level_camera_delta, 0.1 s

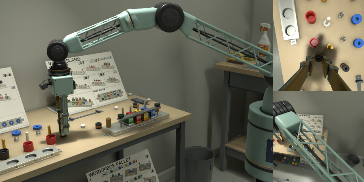R -325 575 1399, 0 100 0, -43 0 90, 28. Base. Camera 621, -1 28 96, 100 2 0

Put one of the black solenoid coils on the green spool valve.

R537480517500500500472
